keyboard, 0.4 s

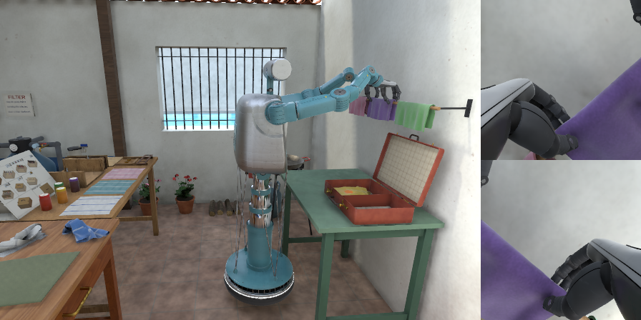R 843 109 1606, 38 92 4, 92 -38 8, 19, tips 15 27 125, 22 60 126, 4 60 126. L 827 111 1793, 37 93 3, -92 37 -9, 18, tips 15 -29 125, 21 -61 126, 3 -61 127. Base. Camera 682, 0 27 96, 100 0 0

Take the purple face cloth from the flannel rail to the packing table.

R> r3 x19 thumb 0 6 -1 index 0 -4 -2 middle 1 -2 -1 L> d1 r4 x18 thumb 1 -6 -2 index 0 4 -1 middle 1 2 -1
